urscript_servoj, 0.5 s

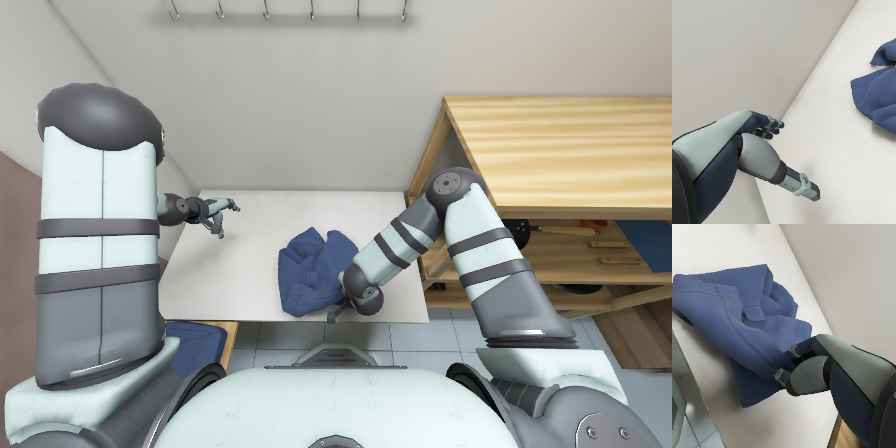R joints 95 1 49 127 60 49 13, 330 -31 104, -10 -5 -99, 94 32 -11, 0, tips 13 41 101, 19 52 106, 3 51 105, -10 45 103. L joints 125 0 -38 110 -47 15 -24, 503 321 223, -1 0 -100, -98 20 1, 81, tips 13 10 103, 18 -89 104, 3 -89 105, -11 -90 102. Torso joints 796. Base. Head 0 56. Camera 126 1 777, 55 0 -83, 0 -100 0
servoj([1.6607, 0.0173, 0.8558, 2.2090, 1.0539, 0.8532, 0.2282]) # right
rq_move(255) # right
set_thumb([0.013, 0.041, 0.101]) # right
set_index([0.019, 0.052, 0.106]) # right
set_middle([0.003, 0.051, 0.105]) # right
set_ring([-0.010, 0.045, 0.103]) # right
servoj([2.1753, 0.0059, -0.6615, 1.9177, -0.8219, 0.2670, -0.4244]) # left
rq_move(0) # left
set_thumb([0.013, 0.010, 0.103]) # left
set_index([0.018, -0.089, 0.104]) # left
set_middle([0.003, -0.089, 0.105]) # left
set_ring([-0.011, -0.090, 0.102]) # left
set_torso([0.796])
set_base([0.000, 0.000, 0.0000])
set_head([0.0008, 0.9800])

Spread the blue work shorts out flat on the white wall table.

servoj([1.7313, 0.1308, 0.8671, 2.2406, 0.9523, 0.7659, 0.0554]) # right
set_thumb([0.019, 0.070, 0.081]) # right
set_index([0.016, 0.026, 0.093]) # right
set_middle([0.004, 0.037, 0.099]) # right
set_ring([-0.010, 0.044, 0.103]) # right
set_base([0.000, 0.000, 0.0001])
